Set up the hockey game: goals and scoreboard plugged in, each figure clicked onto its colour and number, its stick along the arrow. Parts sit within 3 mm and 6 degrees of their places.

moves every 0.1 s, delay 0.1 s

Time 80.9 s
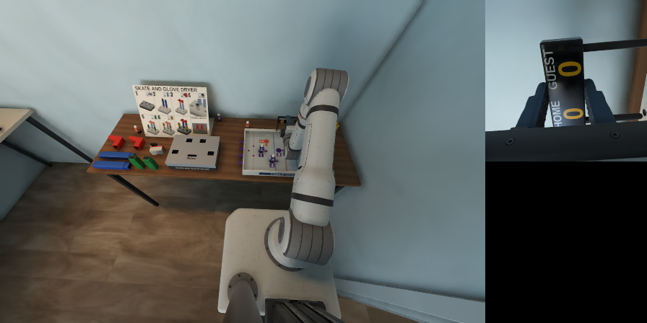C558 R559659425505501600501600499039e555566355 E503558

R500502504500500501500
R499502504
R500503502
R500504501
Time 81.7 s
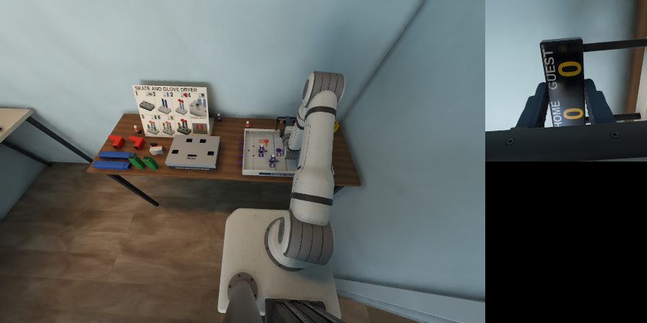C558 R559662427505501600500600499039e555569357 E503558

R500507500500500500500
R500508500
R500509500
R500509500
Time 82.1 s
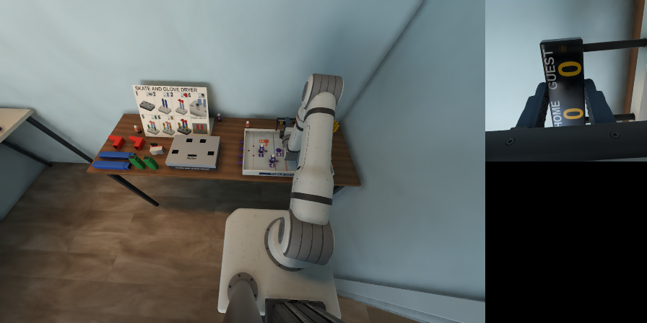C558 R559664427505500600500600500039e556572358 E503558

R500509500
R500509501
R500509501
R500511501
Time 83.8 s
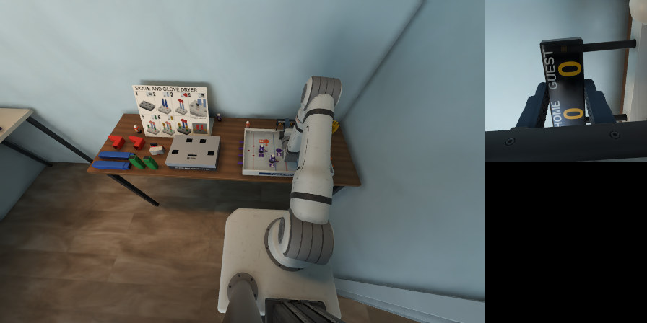C558 R559665426505500600500600500040e556573358 E503558

hold
hold
R499500496
R499500488
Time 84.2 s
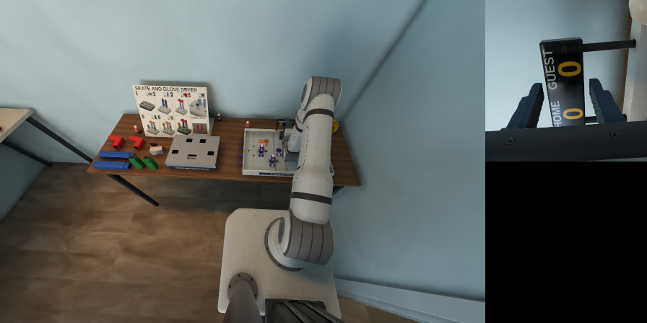C558 R559666426505500600500600500052e556573358 E503558

R499496483
R499488482
R499476486
R500463492
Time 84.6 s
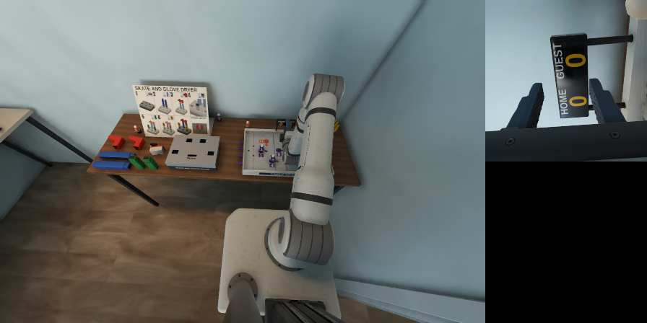C558 R559661419505500600500600500052e556568356 E503558

R499457492502500499500
R498459487504500499500
R497471480
R496486473500500500500
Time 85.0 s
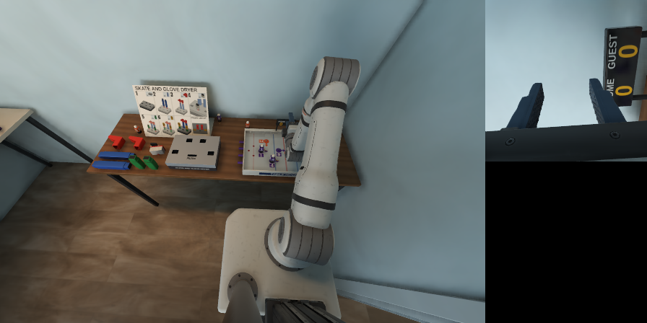C558 R558644412505497600501600503052e555554349 E503558

R496497472498500500500
R496503478497500501500
R498504487
hold
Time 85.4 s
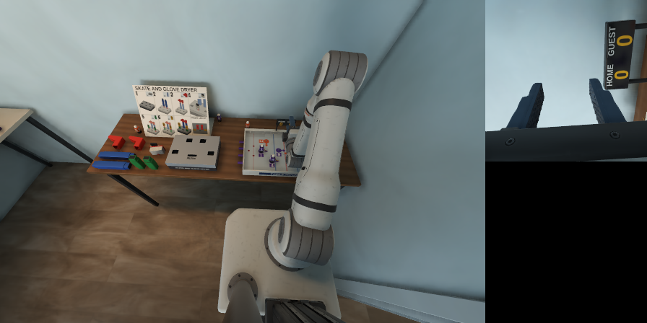C558 R556645404505500600500600500052e555552347 E503558

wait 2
B500500502
B500500506
B500500514
B500500525
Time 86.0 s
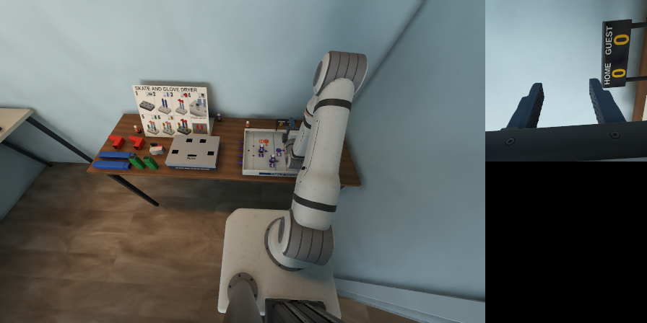C558 R557645404505500600500600500052e555552347 E503558

R499499499 B500500535
B500501544
R499500500 B501501553
R499500500500499500500 B501502562
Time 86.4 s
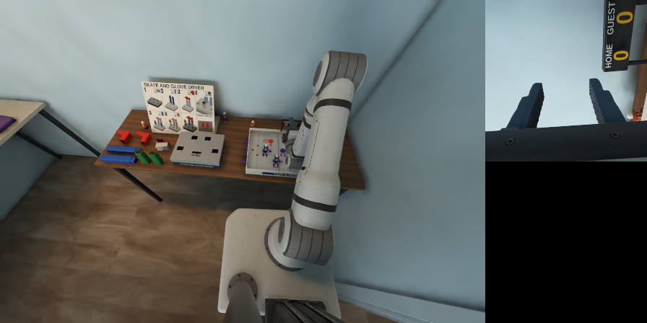C558 R556645404505500600500600500052e554552348 E503558

B500503571
R499500500 B500504580
R499500500 B500505586
B501507592
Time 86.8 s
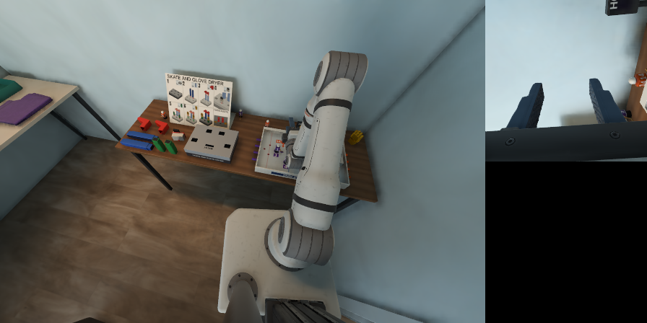C558 R556645404504500600500600500052e553552348 E503558

R500500500 B501508599
B501510603
B502512605
R500500500 B502513611
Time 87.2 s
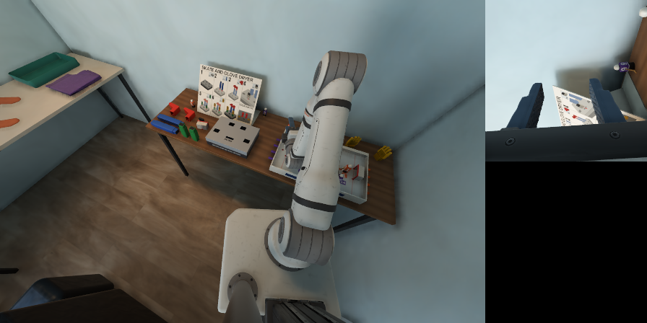C558 R556645404504500600500600500052e552552347 E503558

B505517611
B504517608
B503517610
R502498497500500500500 B505522605
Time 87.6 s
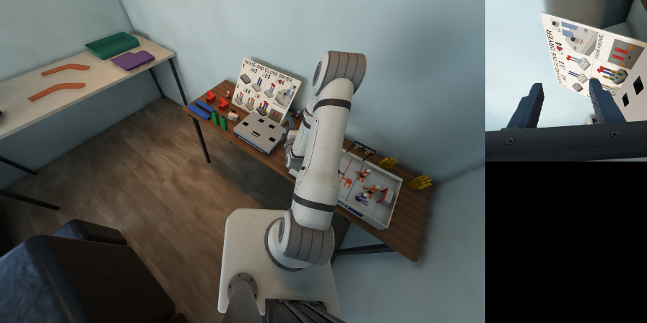C558 R556645404504500600500600500052e551552348 E503558

B506524598
B502521598
B503526595
B504531580
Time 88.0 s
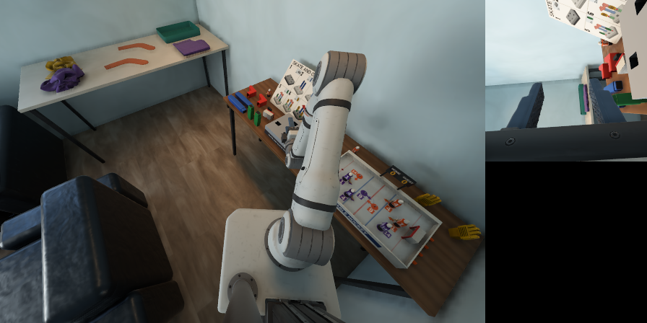C557 R555644405504500600499600500052e550552350 E503558

R498502503 B500527582
B502531583
B503537566
B500533561
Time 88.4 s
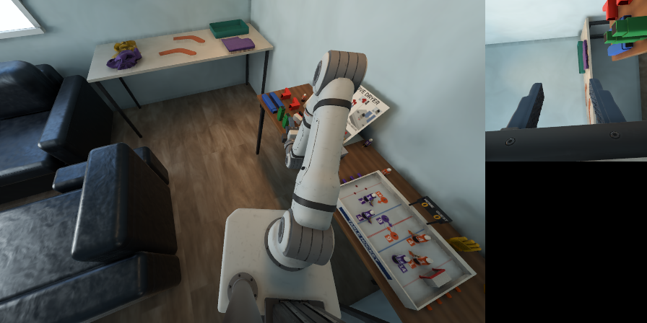C558 R556645404504501600500600499052e556552346 E503558

B498534564
R501499498 B499539556
B497539555
B498539554
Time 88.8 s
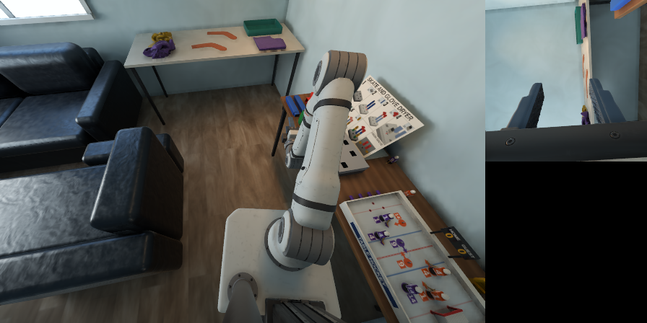C558 R556645404504501600500600499052e554552347 E503558

B499543538
R499502502 B498544526
B497544521
B496545517
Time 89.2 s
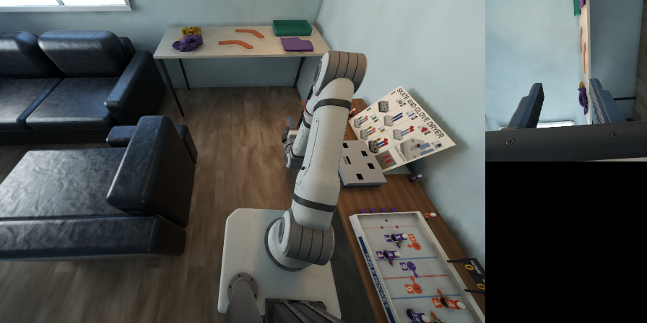C558 R556645404504500600500600500052e554552348 E503558

B496546510
hold
R501499499 B501546505
R500499500500501500500 B507546503
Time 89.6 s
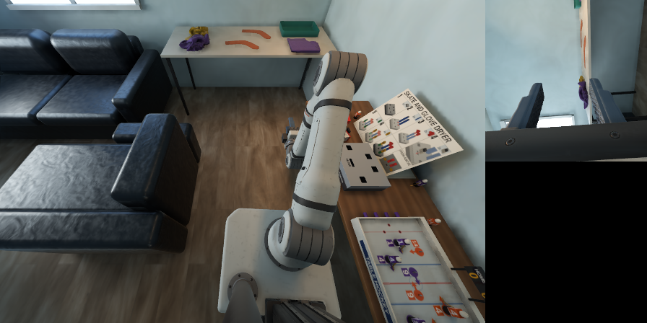C558 R556645404504500600500600500052e554552348 E503558

B516546494
R501501501 B523545486
B528544483
B533544482
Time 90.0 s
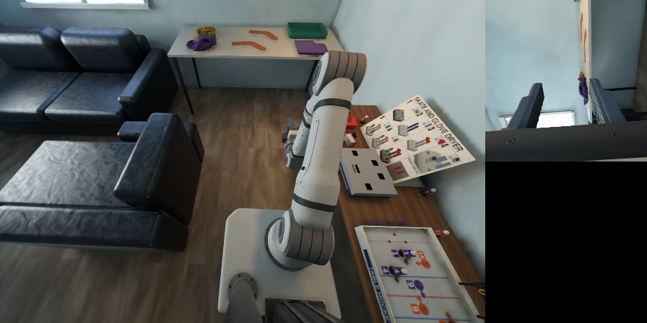C558 R556645404505500600500600500052e555552349 E503558

R500500500 B538544482
B542543482
B546542482
B548542482
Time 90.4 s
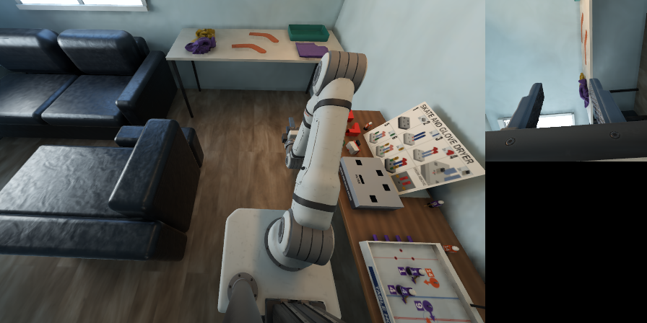C558 R556645404505501600500600499052e555552350 E503558

B549541482
B549540482
B548540482
B545539482
